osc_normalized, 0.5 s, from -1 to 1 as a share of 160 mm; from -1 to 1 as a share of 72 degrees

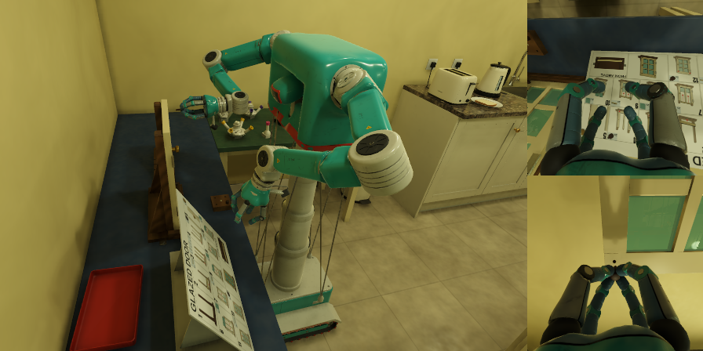R 453 -161 1139, 100 1 -7, 4 70 71, 9, tips 0 -11 123, 11 0 123, 0 11 123, -11 0 123. L 332 298 989, 29 -15 -94, -65 70 -31, 42, tips 0 27 123, 27 0 123, 0 -28 123, -28 0 123. Base. Camera 522 967 1585, -28 -79 -55, -95 29 7

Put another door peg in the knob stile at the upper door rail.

[0.056, -0.004, 0.002, -0.006, -0.038, -0.015, 1.00, 0.000, 0.000, 0.000, 0.000, 0.000, 0.000, 0.000, 0.000, 0.000, 0.000, 0.000, 0.000, 0.000, 0.000, 0.000, 0.000, 0.000, 0.000, 0.34, 0.000, 0.000, 0.000, 0.000, 0.000, 0.000, 0.000, 0.000, 0.000, 0.000, 0.000, 0.000, 0.000, 0.000, 0.000]
